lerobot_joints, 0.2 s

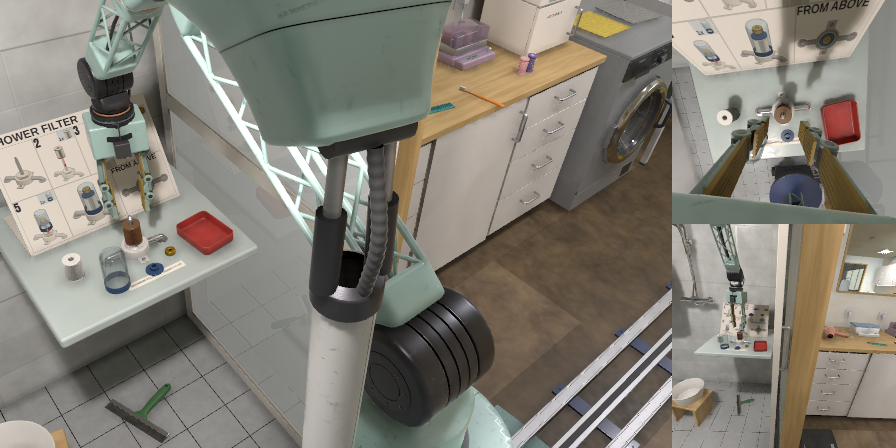R joints -1 53 87 0 40 -165, 909 15 161, -1 0 -100, -24 -97 0, 60. Torso joints 225. Base. Camera -251 454 1116, 55 -53 -64, -65 -75 7
{"j1.pos": -1.0, "j2.pos": 52.7, "j3.pos": 87.3, "j4.pos": 0.1, "j5.pos": 40.5, "j6.pos": -165.2, "grip.pos": 34, "t1.pos": 224.7, "forward.pos": 0.0, "left.pos": 0.0, "turn_left.pos": 0.0}

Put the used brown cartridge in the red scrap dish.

{"j1.pos": -1.0, "j2.pos": 55.6, "j3.pos": 86.1, "j4.pos": 0.1, "j5.pos": 38.0, "j6.pos": -165.2, "grip.pos": 34, "t1.pos": 224.6, "forward.pos": 0.1, "left.pos": 0.0, "turn_left.pos": 0.0}
